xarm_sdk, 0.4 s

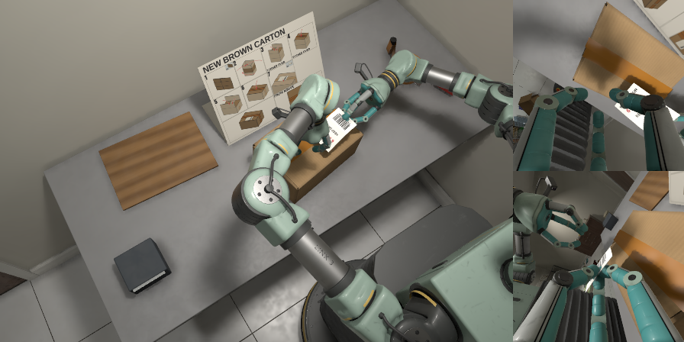R 560 -93 233, -15 97 -17, 2 -17 -99, 0, tips 0 -8 147, 6 4 146, -6 4 146. L 533 74 269, 0 0 -100, 93 -36 0, 37, tips 0 27 146, 23 -13 146, -23 -13 147. Base. Camera 170 453 1252, 34 -21 -92, -52 -85 0
right.set_servo_cartesian([560.2, -93.0, 233.0, -99.9, 0.1, 8.6])
right.set_gripper_position(0)
right.move_thumb(0.0, -7.6, 146.9)
right.move_index(6.0, 4.3, 146.0)
right.move_middle(-5.8, 4.2, 146.4)
left.set_servo_cartesian([532.9, 73.6, 269.1, 179.9, -0.1, 68.7])
left.set_gripper_position(223)
left.move_thumb(0.0, 26.8, 146.4)
left.move_index(23.3, -13.0, 146.2)
left.move_middle(-22.8, -13.4, 146.6)
base.move(0.0, 0.0, 0.0)

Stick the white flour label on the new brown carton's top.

right.set_servo_cartesian([560.8, -79.6, 233.5, -99.8, 0.1, 9.2])
right.move_thumb(0.0, 1.2, 142.7)
right.move_index(-2.7, -1.8, 140.5)
right.move_middle(4.2, -2.1, 140.6)
left.set_servo_cartesian([533.4, 89.1, 269.9, 180.0, -0.1, 69.2])
left.set_gripper_position(226)
left.move_thumb(0.0, 27.2, 146.5)
left.move_index(23.4, -13.5, 146.5)
left.move_middle(-23.1, -13.6, 146.7)
